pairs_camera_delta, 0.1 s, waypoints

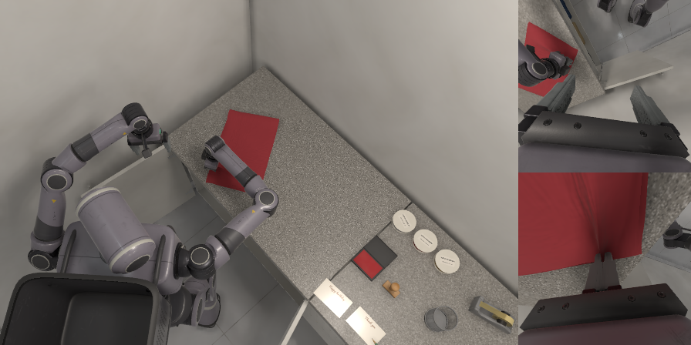R -191 -25 1769, -14 36 92, -27 89 -38, 3. L -356 -80 1439, 3 41 91, -100 9 -1, 94. Camera 2509, -1 -39 -92

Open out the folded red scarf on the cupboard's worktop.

R: position x=+11 y=-13 z=-9 rotation rx=-0.6 ry=-0.3 rz=+0.0 grip=+3 | L: position x=-5 y=-1 z=+13 rotation rx=-1.1 ry=-3.6 rz=-9.2 grip=-7
